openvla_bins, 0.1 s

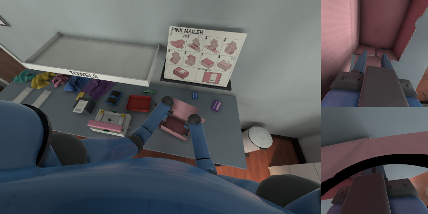R 223 183 897, 10 48 87, 87 38 -31, 14. L 43 77 922, 0 49 87, -48 76 -43, 44. Base. Head 10 60. Camera 917, 0 -50 -86

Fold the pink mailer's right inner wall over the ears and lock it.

128 129 129 128 128 128 22 128 128 128 128 128 128 120 128 128 128 128 128
